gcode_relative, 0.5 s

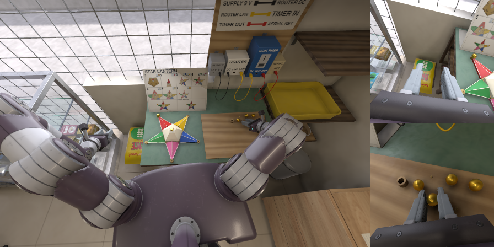R 448 -504 28, 71 26 -66, 35 -94 0, 25. L 418 343 201, 78 -7 -62, -9 -100 0, 40. Base. Camera 8 -12 886, 50 -8 -86, -16 -99 0

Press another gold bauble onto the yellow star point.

T1 G91 G1 X12.1 Y39.4 Z43.3 A0.0 B0.0 C1.8 S18.0
T2 G91 G1 X0.1 Y-0.3 Z0.1
